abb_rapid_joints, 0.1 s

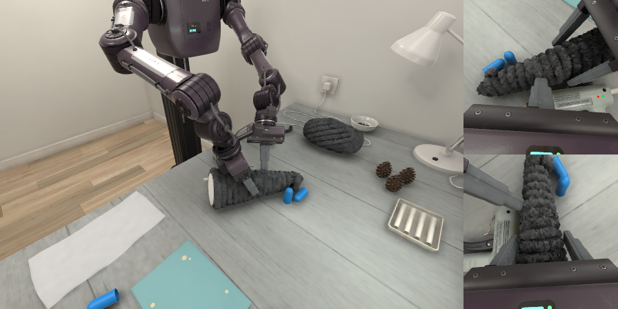R joints 66 37 -70 45 -66 5 -148, 649 -282 65, 22 37 -90, 87 -50 0, 76. L joints 54 -14 -53 34 -32 -28 -143, 649 -208 74, 42 -52 -74, -78 -63 0, 0. Torso joints 734. Camera 924 -629 473, -57 58 -58, 72 69 -1
T_ROB_R: MoveAbsJ [66.3,37.2,-70.2,45.3,-65.7,5.0,-148.2], vmax, fine, tool0;
T_ROB_R: g_MoveTo 76.4;
T_ROB_L: MoveAbsJ [54.3,-14.1,-53.1,34.1,-32.1,-27.6,-143.0], vmax, fine, tool0;
T_ROB_L: g_MoveTo 0.0;
Set_torso [733.7];

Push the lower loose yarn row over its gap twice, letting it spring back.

T_ROB_R: MoveAbsJ [66.2,37.1,-70.3,45.3,-65.8,5.2,-148.3], vmax, fine, tool0;
T_ROB_R: g_MoveTo 75.0;
T_ROB_L: MoveAbsJ [52.2,-8.7,-52.5,43.5,-35.4,-30.5,-140.2], vmax, fine, tool0;
T_ROB_L: g_MoveTo 0.1;
